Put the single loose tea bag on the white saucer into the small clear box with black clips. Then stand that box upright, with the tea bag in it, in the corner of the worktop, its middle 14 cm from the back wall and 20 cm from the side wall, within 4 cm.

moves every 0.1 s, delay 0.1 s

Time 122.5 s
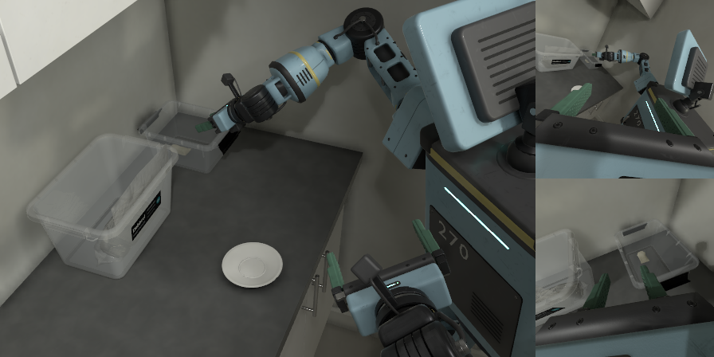C540 R458722573431556546555499583056e560660577 L536642383492520598592464515110e588691322

hold
hold
hold
hold
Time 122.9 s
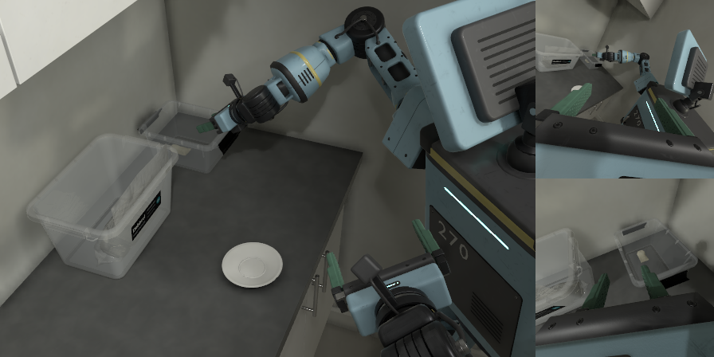C540 R458722573431556546555499583056e560659577 L536642383492520598592464515110e588691322

hold
hold
hold
hold
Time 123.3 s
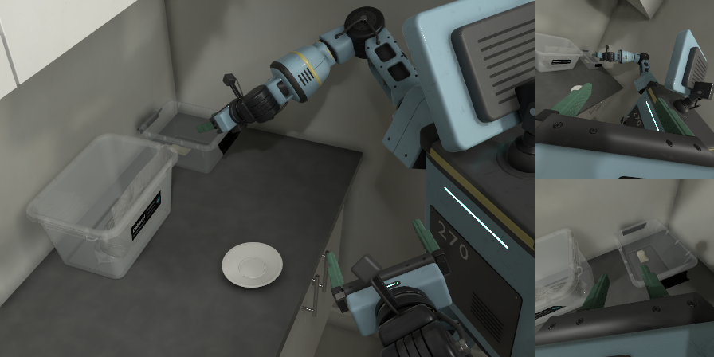C540 R458722573431556546555499583056e560659577 L536642383492520598592464515110e588691322

done
